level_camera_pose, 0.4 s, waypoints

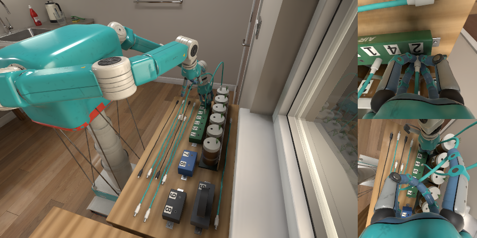R 55 412 730, 18 89 43, 74 17 -65, 0, tips 0 -7 112, 75 0 122, 0 7 113, -83 0 119. L 152 624 859, 27 95 -13, -35 22 91, 6, tips 0 12 122, 11 0 122, 0 -8 122, -9 0 122. Base. Camera 672, -2 66 75, 100 4 0
R514603432518589543574517435000t500500500i500500500m500500500r500500500 L538656465527595487465522591006t500500500i500500500m500500500r500500500 B500500500

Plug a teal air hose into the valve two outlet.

Rt500508494m500487490r498500498 L538656465526596487465522591000t500480487i472500479m500529477r527500479
